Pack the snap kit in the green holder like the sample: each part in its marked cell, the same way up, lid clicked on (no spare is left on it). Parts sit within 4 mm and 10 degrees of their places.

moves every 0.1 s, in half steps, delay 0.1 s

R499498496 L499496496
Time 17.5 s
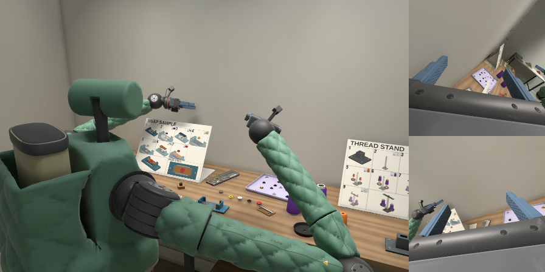C517 R558582569519508598590539479110e590649421 L486592690599512493497468405110e320630657

R499496496
R499490496e499496504 L499488496e512504505
R501482497e499488504 L499480498e512494505
R501472496e499480504 L499472496e512486505
R499468496e499474504 L499468496e512480505
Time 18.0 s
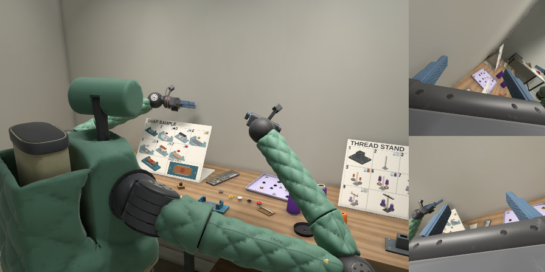C517 R558580569519508598590539479110e590647421 L486590691599512493497467405110e320628657

R499460496e499466504 L499460496e512474505
R499452496e500460506 L497452499e512468505
R499446496e502456508 L497446497e514466506
R499446498e502456508 L499444496e515468508
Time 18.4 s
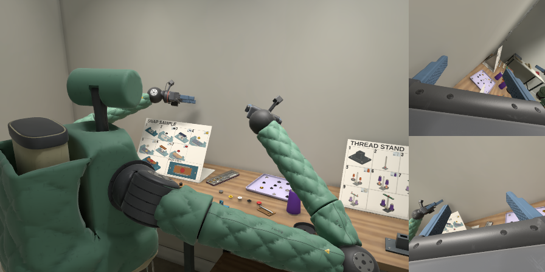C517 R558573569519508598590539479110e590639421 L486582690599512493497467405110e320620657

R501452497e500460506 L499450496e514470506
R501452496e499460504 L499450498e514468506
R499450496e500458506 L499448496e513466506
R499454496e499462504 L499454496e512468505
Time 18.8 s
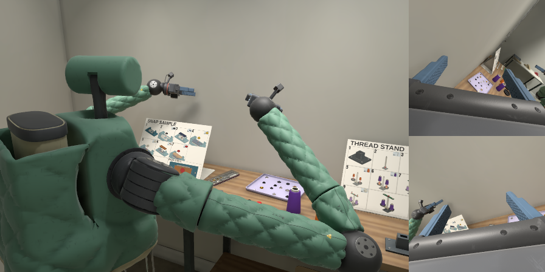C517 R558562569519508598590539479110e591629421 L486571691599512493497467405110e320611657

R499452496e499460504 L499452496e512466505
R499450496e499458504 L499450496e512464505
R499452496e499458504 L499450496e512466505
R501452496e499458504 L499450496e513466506
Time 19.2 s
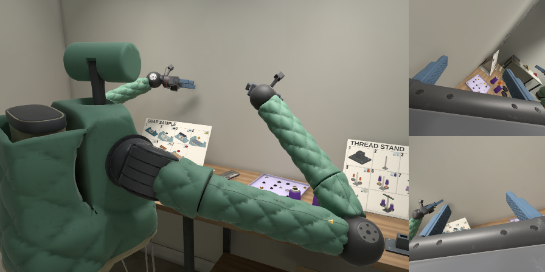C517 R558552569519508598590539479110e591619421 L486561690599512493497467405110e320601657

R501454496e499460504 L499454496e512468505
R499454496e500462506 L499454496e512470505
R499454496e500462506 L499454496e512470505
R499454496e500460506 L497452497e514470506
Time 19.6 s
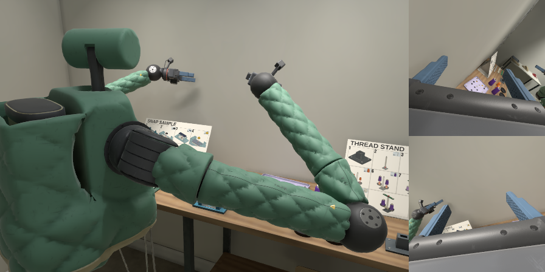C517 R558542569519508598590539479110e591609421 L486552690599512493497467405110e320591657

R501456496e499462504 L497454497e513470506
R501456496e499464504 L499456496e514470506
R499456496e500464506 L499456496e514472506
R499456496e500462506 L499454496e514472506
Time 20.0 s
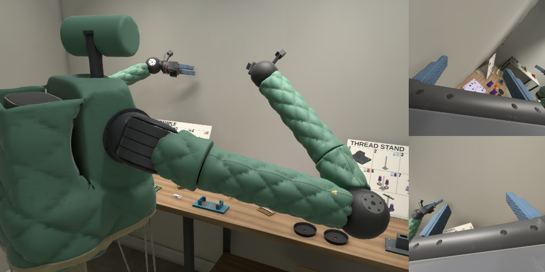C517 R558534569519508598590539479110e591600421 L486543690599512493497467405110e320582657

R499456496e500462506 L499454496e514472506
R499458496e499464504 L499458496e514472506
R501454496e500462506 L499454496e514470506
R501456496e500464506 L499456496e514472506
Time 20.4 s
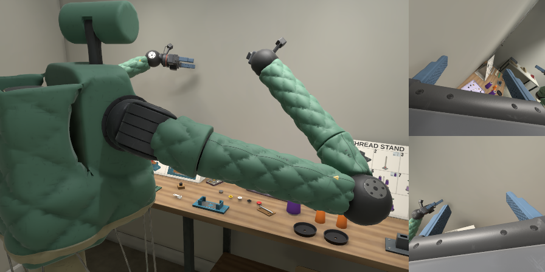C517 R558525569519508598590539479110e591591421 L486534691599512493497467405110e320573657

R499458496e500464506 L499456496e514472506
R499458496e500464506 L499458496e514474506
R501454496e500462506 L497454497e514472506
R501456496e500464506 L497456497e514472506
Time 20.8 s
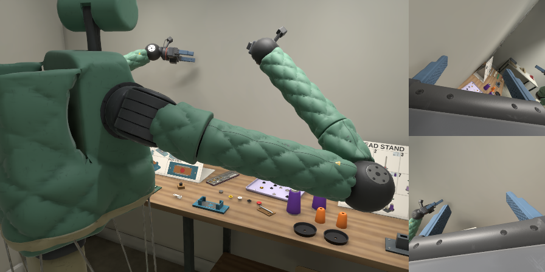C517 R558516569519508598590539479110e591583421 L486525691599512493497467405110e320564657

R499460496e500466506 L499458496e514474506
R499458496e500466506 L499458496e516476505
R499458496e499464504 L499458496e514472506
R499460496e499466503 L499460496e512470505
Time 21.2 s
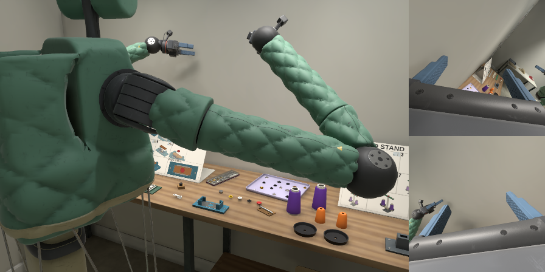C517 R558507569519508598590539479110e591574421 L486517691599512493497467405110e320556657

R498468494e496472501 L498466494e512474505
R501476496e497480503 L498474494e511486507
R501484496e500490506 L499484496e514500506
L499492496
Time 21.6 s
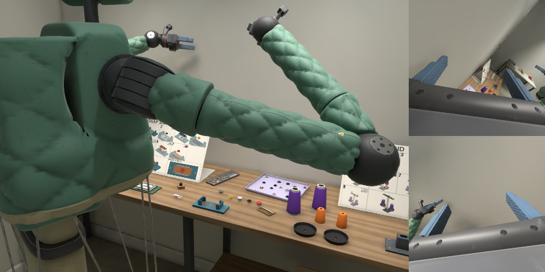C517 R558501569519508598590539479110e590567420 L486510690599512493497468405110e319547657

hold
hold
L497494497
hold
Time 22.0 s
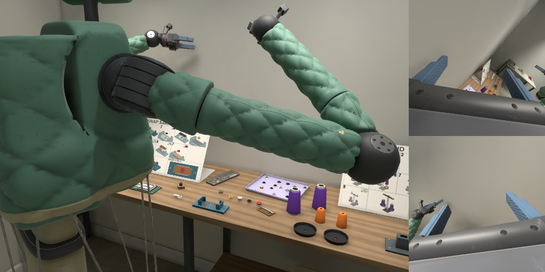C517 R558500569519508598590539479110e590566420 L486509691599512493497467405110e319547657

hold
B497502507
B491506521
B484511536
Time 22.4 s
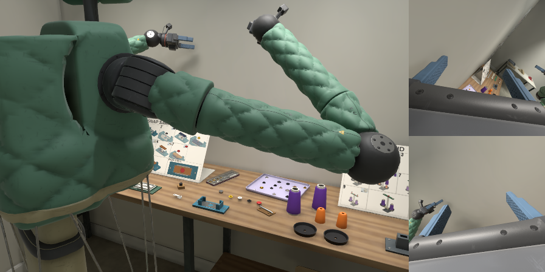C517 R557500570518508598590539480110e590566422 L485509691599513493498468405110e317547656

B478515549
B474518559
B470520569
B468521572
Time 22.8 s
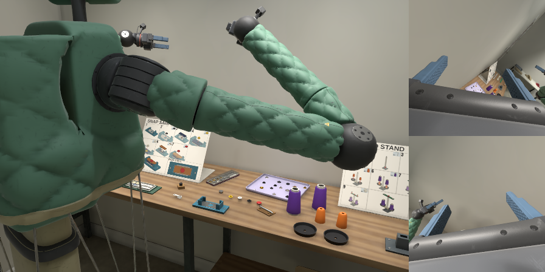C517 R533500587505508600592539493110e587566446 L445509698599512507511468406110e283546640

R504498498 B469520571
B470519569
B473517560
B478514549
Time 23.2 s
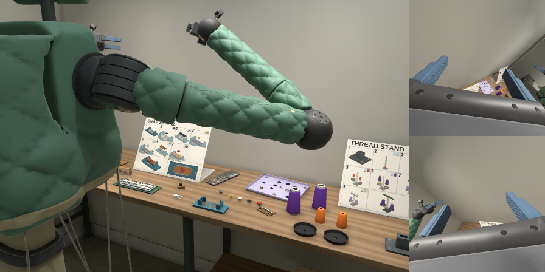C517 R492500609484508598592538511110e575566480 L383509698595512527530467410110e239547609

B485510536
B493506519
hold
hold
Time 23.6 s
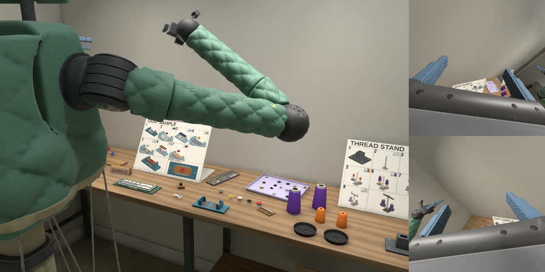C517 R470499615474508596590538521110e566566496 L352509692592512537539468414110e219547589

hold
hold
hold
hold
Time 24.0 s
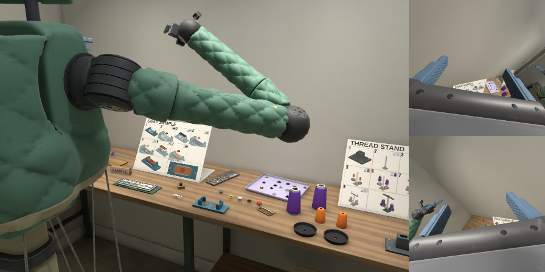C517 R472500617474508596590539521110e566566497 L353509693592513538540467414110e218547589

hold
hold
hold
hold
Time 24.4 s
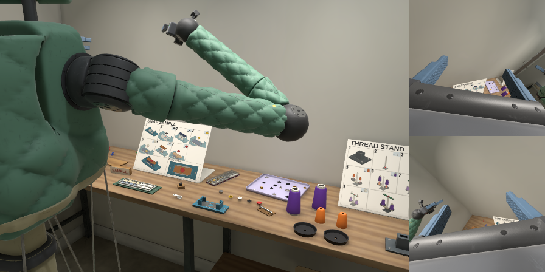C517 R470500616474508596590538521110e566566497 L352509693592512537539467414110e218547589

L501496494 E497501
E479510
E449524
E416540
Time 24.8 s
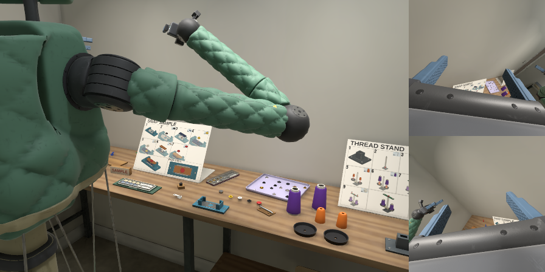C517 R471500616474508596590539521110e566566497 L353509693592512537539468414110e218547588

E392551
E384554
E395549
E423536
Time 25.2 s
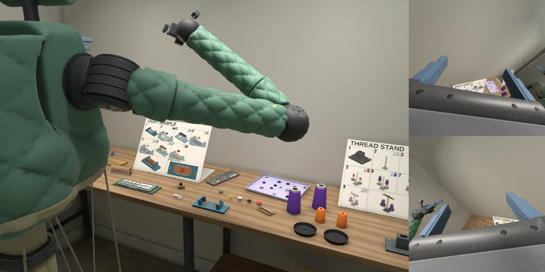C517 R471500616474508596590539521110e566566497 L352509693592512537539467414110e218547589

hold
hold
hold
hold
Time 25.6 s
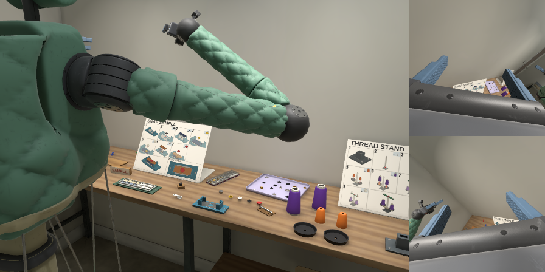C517 R471500616474508596590539521110e566566497 L352509693592512537539467414110e218547589

hold
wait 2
R513518495499502498460
R528542493495504496460
R546566491492508495460
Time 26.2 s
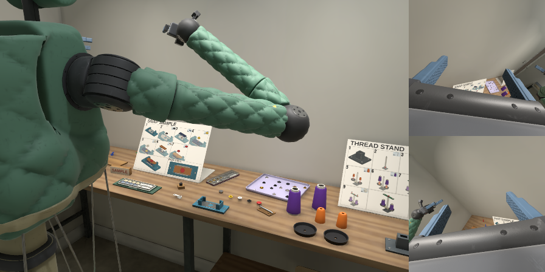C517 R471501616474508596590538521110e566566496 L352509693592512537539467414110e218547589

R555582491490510494460
R560590492489510493460e506518431
R560594492486512492463e505518434
R559594493486512492500
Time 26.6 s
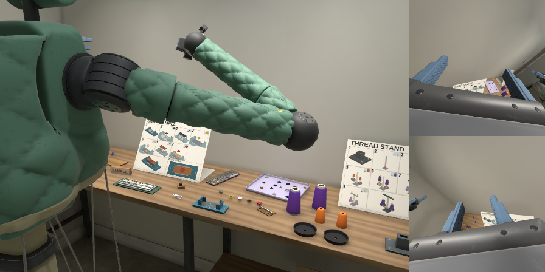C517 R482518615481516597593535512040e568569480 L352509693592512537539468414110e218547589

R557594494485512490500
R556594493483514491500
R556594493483516494500
R558596492482516492500
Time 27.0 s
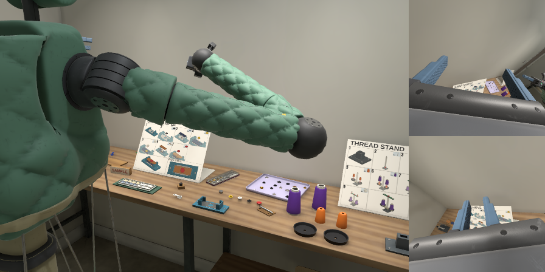C517 R494539614491528596595530500025e569569467 L352509693592512537539467414110e218547589

R558596492482514492500
R556596493480514493500
R554594494481516495500e494522490
R554598494481516495500
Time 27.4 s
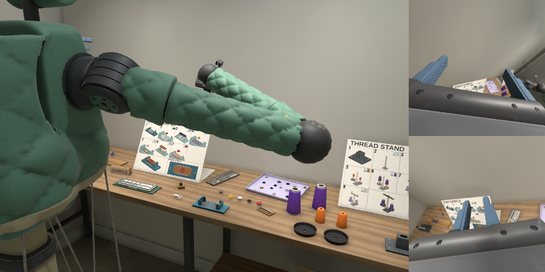C517 R506560613503541591596524486025e569569459 L352509693592512537539467414110e218547589

R556600493479516496500
R556596493479516496500
R556596493479516496500
R554596494479516496500
